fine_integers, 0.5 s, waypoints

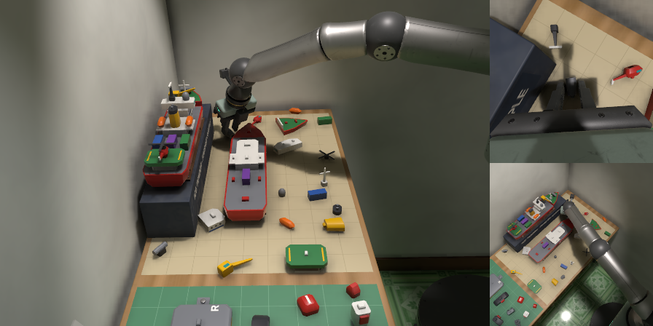R 776 -274 28, 25 -34 -91, -81 -58 -1, 26. Camera 660 850 649, 6 -83 -55, -100 -3 -6
77595,-27414,2820,25714,-13228,5739,2591

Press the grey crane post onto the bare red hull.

77945,-27800,1676,25723,-13228,5776,2589
